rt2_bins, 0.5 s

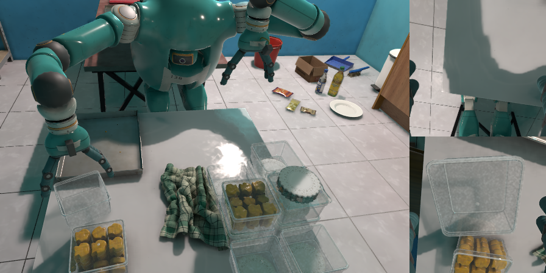R 659 -424 97, 10 3 -99, -23 97 0, 126, tips 0 -75 146, 12 74 147, -12 74 147. L 502 74 238, 0 0 -100, 0 -100 0, 126, tips 0 75 145, 12 -74 147, -12 -74 147. Camera 1214 -335 642, -73 30 -62, 32 94 7

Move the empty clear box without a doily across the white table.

0 129 129 104 128 128 128 0 128 128 128 128 128 128 128 128 128 128 128 128 128 128 128 0 128 128 128 128 128 128 128 128 128
